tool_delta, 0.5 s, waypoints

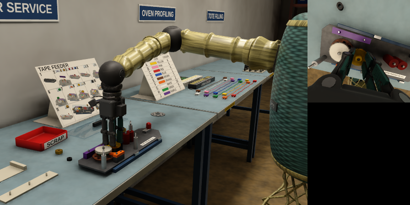R -136 413 1060, 0 100 1, 49 -1 87, 30. Base. Camera 488, 0 25 97, 100 -2 0

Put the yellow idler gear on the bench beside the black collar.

R500500501501500500478 B500500500
